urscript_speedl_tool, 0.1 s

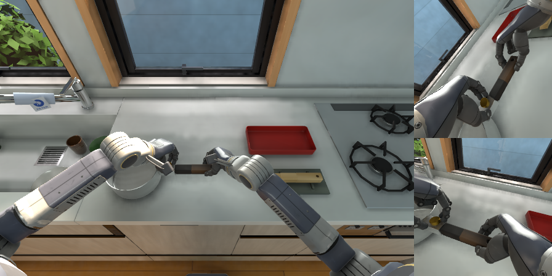R 2 608 369, -50 87 1, 1 -1 100, 22, tips 15 29 124, 24 66 125, 6 66 125, -10 42 56, -22 42 51. L -131 584 367, -1 100 0, -47 -1 -88, 28, tips 15 -26 125, 24 -68 126, 6 -69 125, -10 -41 58, -22 -41 52. Base. Camera 671, 0 77 64, 100 0 0

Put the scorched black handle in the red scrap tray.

speedl(in_tool([0.000, 0.000, 0.000, 0.00, 0.00, 0.00]), a=5) # right
rq_move(235) # right
set_thumb([0.000, 0.000, 0.000]) # right
set_index([0.000, 0.000, 0.000]) # right
set_middle([0.000, 0.000, 0.000]) # right
set_ring([0.000, 0.000, 0.000]) # right
set_little([0.000, 0.000, 0.000]) # right
speedl(in_tool([-0.007, -0.005, 0.006, -0.02, -0.03, 1.70]), a=5) # left
rq_move(179) # left
set_thumb([0.000, 0.000, 0.000]) # left
set_index([0.000, 0.000, 0.000]) # left
set_middle([0.000, 0.000, 0.000]) # left
set_ring([0.001, 0.009, 0.038]) # left
set_little([0.011, 0.019, 0.032]) # left
set_base([0.000, 0.000, 0.00])
